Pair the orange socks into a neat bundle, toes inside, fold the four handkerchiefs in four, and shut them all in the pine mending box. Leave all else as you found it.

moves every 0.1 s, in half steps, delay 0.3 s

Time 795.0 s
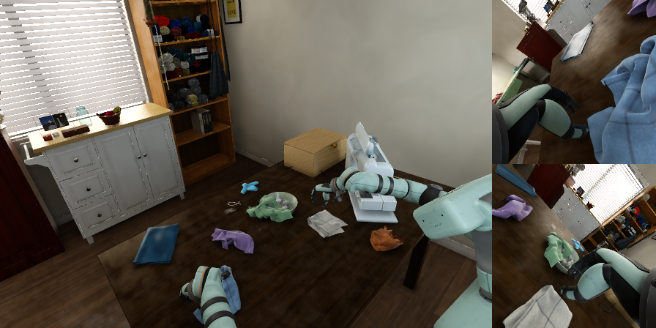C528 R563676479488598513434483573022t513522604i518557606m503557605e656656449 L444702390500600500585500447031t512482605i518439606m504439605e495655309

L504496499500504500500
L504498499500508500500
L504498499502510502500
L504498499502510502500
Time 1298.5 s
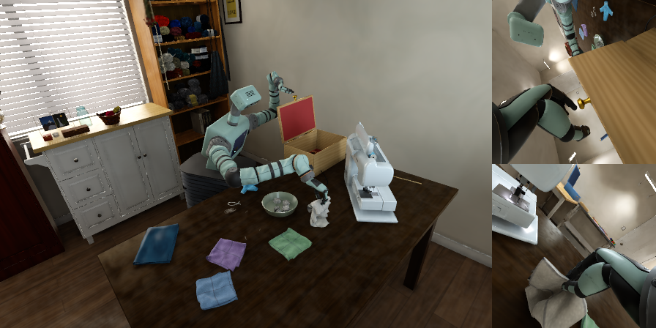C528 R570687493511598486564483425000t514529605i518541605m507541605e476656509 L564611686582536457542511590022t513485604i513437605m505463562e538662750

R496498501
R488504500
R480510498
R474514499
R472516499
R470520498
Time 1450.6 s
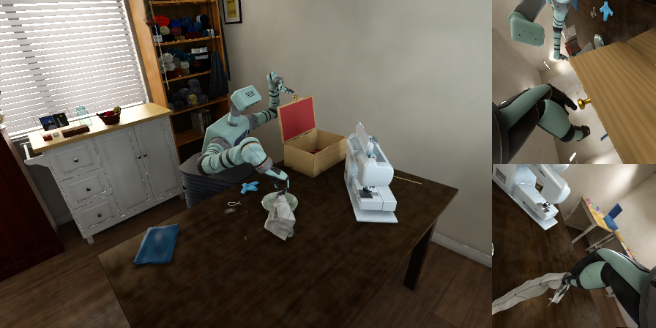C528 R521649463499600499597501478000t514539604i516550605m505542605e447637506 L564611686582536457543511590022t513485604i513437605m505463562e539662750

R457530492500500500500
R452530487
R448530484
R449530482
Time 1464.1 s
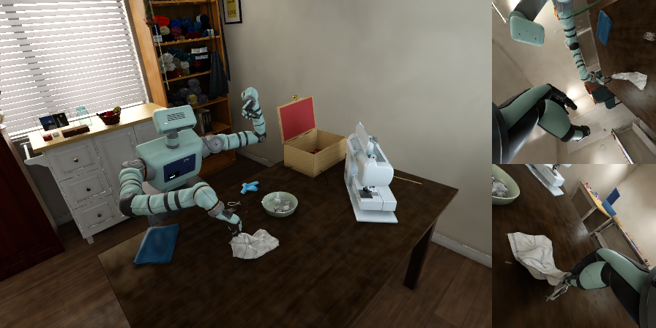C528 R475683449500600500595500470000t514539604i516550605m505542605e379648460 L503612573553538425578513562021t513484604i513437605m505463562e507662643

L521514465501498525500t500499500i500502500m499500500
L524516462503498527500t500501500i500499500m500500501
L524520460503498527500m500500501
L523524456505496527500
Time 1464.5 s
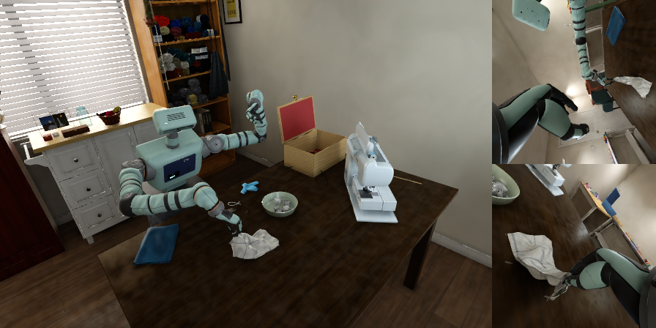C528 R475683449500600500595500470000t514539604i516550605m505542605e379648460 L507615566547549426573525563016t513481604i513441605m505463562e508662642

L522526449507496528500
L519530443508496530500
L516536438508496530500
L515540434511496529500e511484476
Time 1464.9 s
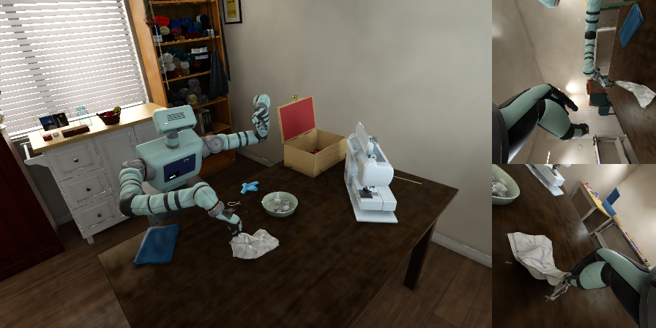C528 R475683449500600500595500470000t514539604i516550605m505542605e379648460 L513621556536560429565538565017t513481604i513440605m505463562e508661641

L511542431511496529500e515484466
L504548425513496529500e516488458
L501554419517494530500e522496441
L496554418517494528500e522504431
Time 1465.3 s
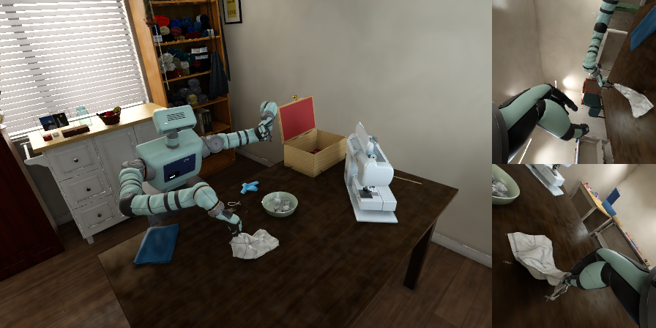C528 R475683449500600500595500470000t514539604i516550605m505542605e379648460 L517630542523573435554546571017t513482604i513440605m505463562e510657637

L489558418517494526500
L485556422518494522500
L480560425519492518500
L478560426520492514500
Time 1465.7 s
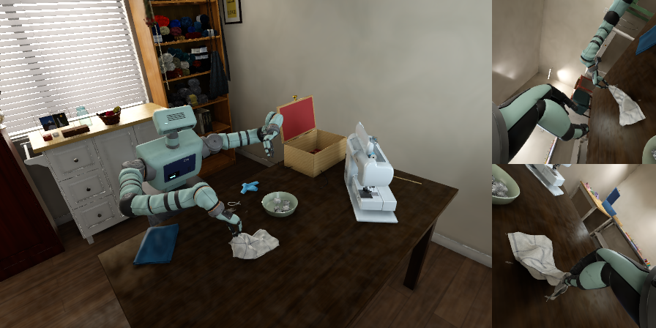C528 R475684449499600500595500470000t514539604i516550605m505542605e379649460 L518643525507584446540547579017t513482604i513440605m505463562e514655626

L475560430520492514500
L472562433522492510500
L471564439521490506500
L470564443522490504500
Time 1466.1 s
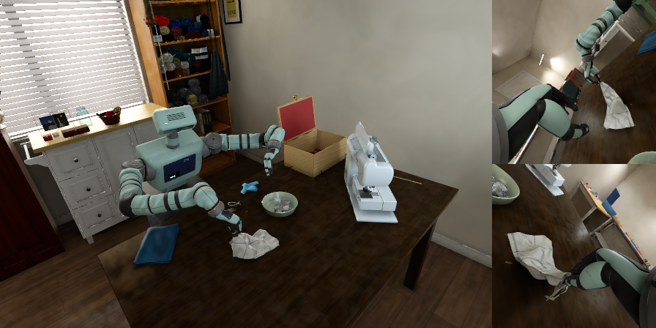C528 R475683449500600500595500470000t514539604i516550605m505542605e379648460 L514657508496592460529539587017t513482604i513440605m505463562e516658610

L470564445522490502500
L472562444521490498500
L474560444519490496500
L478556447520488492500
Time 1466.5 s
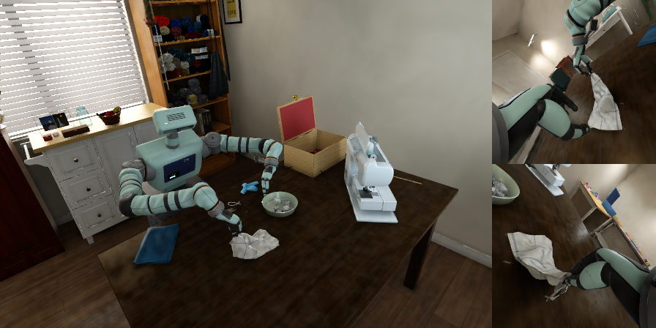C528 R475683449500600500595500470000t514539604i516550605m505542605e379648460 L508672495492597476520525595017t513482604i513440605m505463562e515661596

L481554451518488489500
L486554469514490491500
L491556486509494494500
L495556495505496497500
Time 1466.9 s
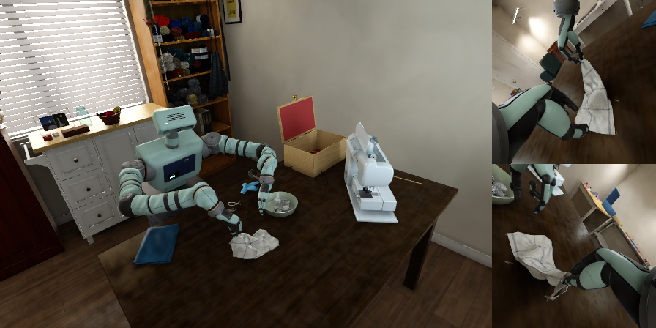C528 R475683449500600500595500470000t514539604i516550605m505542605e379648460 L503687483495600492513509599017t513482604i513440605m505463562e511662581

L498552500
L498530502
hold
hold
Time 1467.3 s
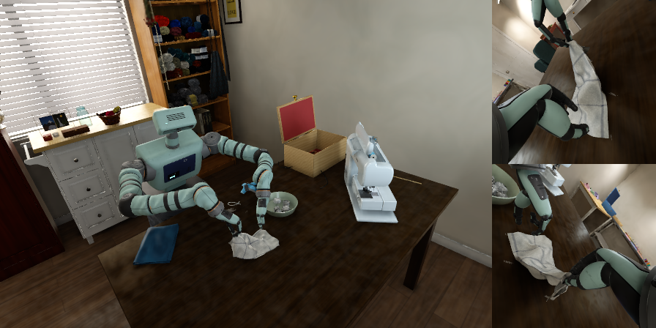C528 R475683449500600500595500470000t514539604i516550605m505542605e379648460 L502700479500600500508500600017t513482604i513440605m505463562e508666574

hold
hold
L500498502
L497502504
L495506505
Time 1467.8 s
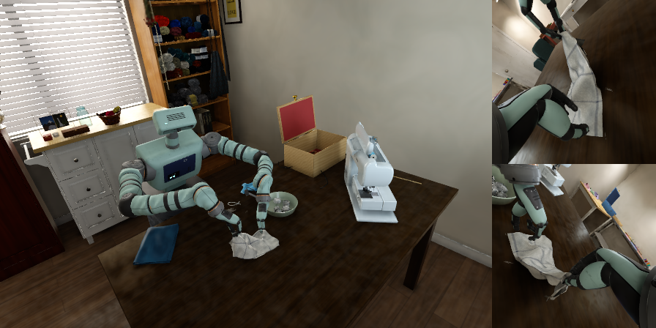C528 R475683449500600500595500470000t514539604i516550605m505542605e379648460 L502705478500600500508500600017t513482604i513440605m505463562e507669575

L495510507
L495512507
L495514507
L495514507
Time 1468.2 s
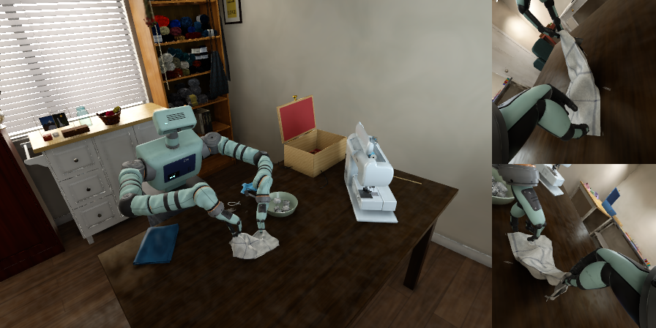C528 R475683449500600500595500470000t514539604i516550605m505542605e379648460 L501706479500600500508500600017t513482604i513440605m505463562e508669575

L495508507
L495502503
hold
hold
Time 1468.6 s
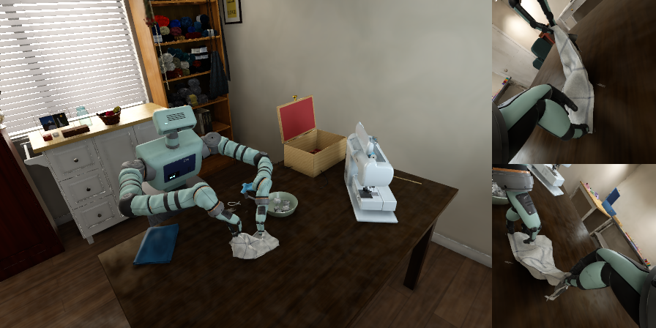C528 R475683449500600500595500470000t514539604i516550605m505542605e379648460 L501710480500600500508500600017t513482604i513440605m505463562e508671577

hold
L498498502
hold
L499500504
hold
L498498502
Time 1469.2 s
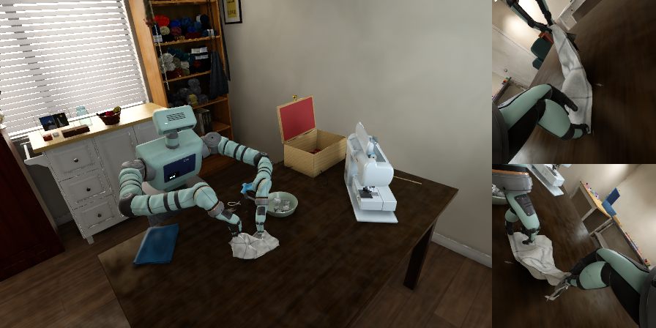C528 R475683449500600500595500470000t514539604i516550605m505542605e379648460 L500710480500600500508500600017t513482604i513440605m505463562e508672577

L498498502
L498500502
hold
Li500499501
Lt500501501
hold
Lt500496500i500505500
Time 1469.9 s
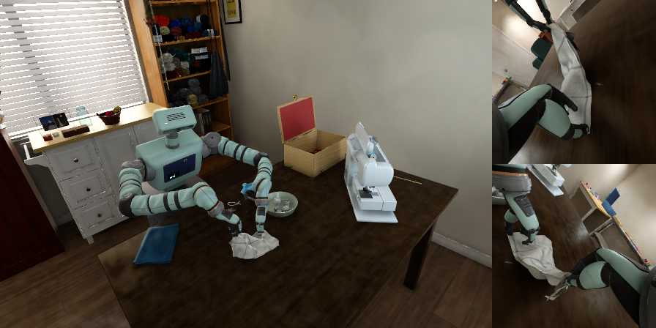C528 R475683449500600500595500470000t514539604i516550605m505542605e379648460 L500711480500600500508500600017t513482604i513440605m505463562e508672577

Lt500495500i500506500
Lt500494500i500507500
L500502502t500495500i500507500
Lt500495500i501507500
Lt500495500i501508500
Lt500495500i501508500
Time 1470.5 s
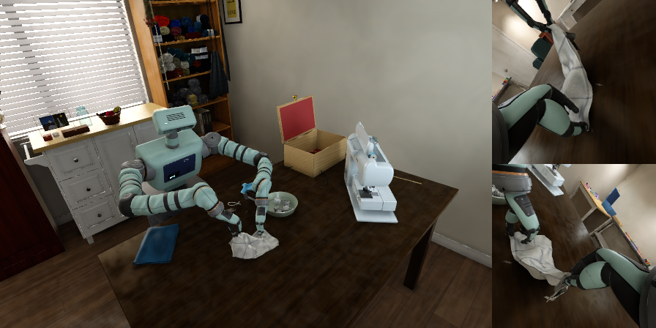C528 R475683449500600500595500470000t514539604i516550605m505542605e379648460 L500711480500600499508501600010t513477605i513445606m505463562e508672577

Lt500495500i501509499
Lt500495500i502509498
Lt500494500i502509498
Lt500494499i501506498
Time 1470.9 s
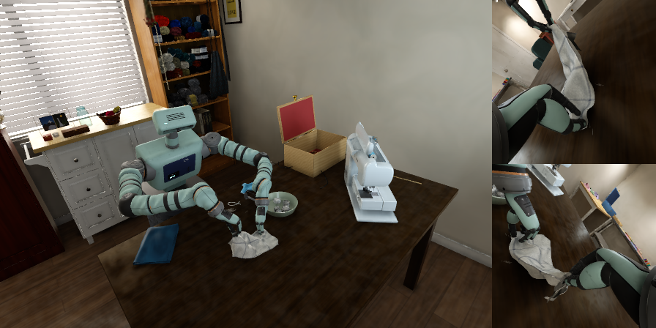C528 R475683449500600500595500470000t514539604i516550605m505542605e379648460 L500711480500600499508501600002t513472605i513451607m505463562e508672577

Lt500493500
Lt500493498i500506498
L498500502t501486496i502510496m500500498
L500502502t502481493i503515493m500500497
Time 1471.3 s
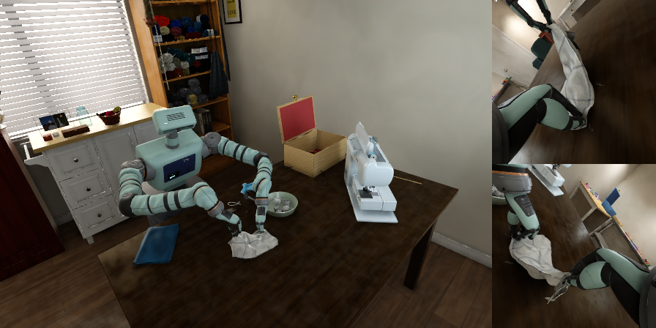C528 R475683449500600500595500470000t514539604i516550605m505542605e379648460 L500711480500600500508500600000t513469605i515459605m505463562e508672577

hold
Lm500500497
hold
Lm500500497
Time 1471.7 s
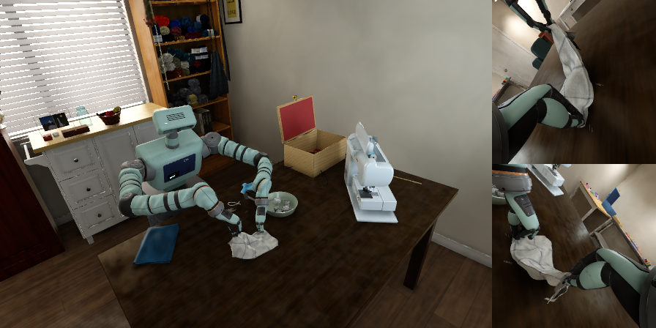C528 R475683449500600500595500470000t514539604i516550605m505542605e379648460 L500711480500600500508500600000t511467606i515462604m505463560e508672577

hold
L500502502m500500497
hold
Lm500500498
Lm500499498
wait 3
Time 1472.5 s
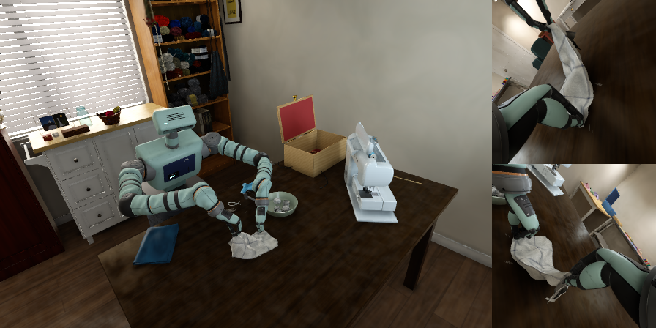C528 R475683449500600500595500470000t514539604i516550605m505542605e379648460 L500711480500600500508500600000t510467605i515462604m505463554e508672577

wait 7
R500494502 L500486502
R500492502 L500470502
R498490502500498500500 L498456502
R495488503500496500500 L500450502
R491488502500494500500 L506446499
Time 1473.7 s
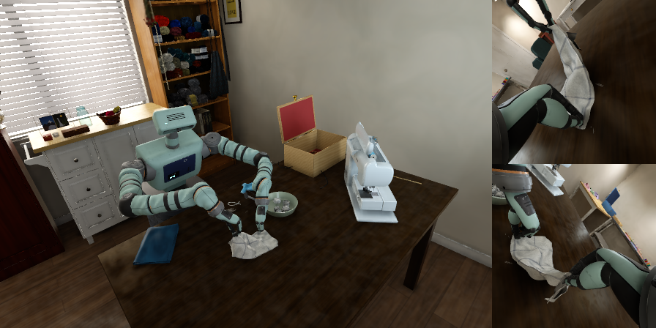C528 R475683449500600500595500470000t514539604i516550605m505542605e379648460 L500709480500600500508500600000t509467605i515462604m505462553e508672577

R489488502500492500500 L513444496t504497499i500496501
R486488499500490498500 L517444495i499496501m500501503
R484486501500490498500 L519442498m500501506
R485484501500490500500 L514442503t503486495i501511496m500500502
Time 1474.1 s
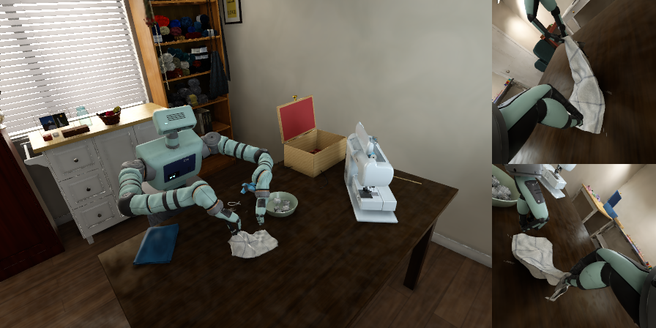C528 R474681449499600500596500473000t514539604i516550605m505542605e379648460 L502699480500600500508500600000t509466605i515462604m505462553e509667576

R487484502500490500500 L509444506t502492498i501505498m500499499
R489482502500492500500 L507446507m500500498
R489484502502494500500 L505450507t503496499i501501499m500500501
R489484502500494500500 L505456507t503498500i500498501m500501503
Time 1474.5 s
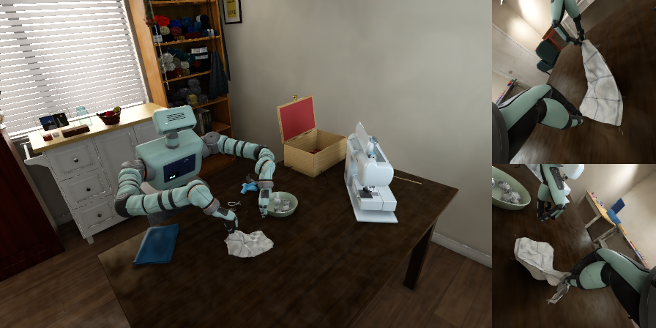C528 R471678449500600500598500481000t514539604i516550605m505542605e376647459 L505686479500600500508500600000t510465605i514458605m505463557e509660574

R491484502500494500500 L503462507t502498499i500497501m500500505
L501476504m500500504
Lt502495498i501502499
L498496502t502494498i501503499
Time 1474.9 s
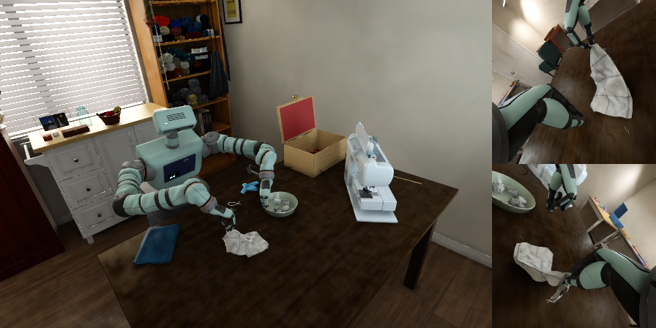C528 R469676449500600500599500486000t514539604i516550605m505542605e374646458 L507677481500600500508500600000t511467605i515458605m505463558e509654574

Lm500500499
Lt501497499i499499500
Li499499500m500501500
R498496502 Lm500500501
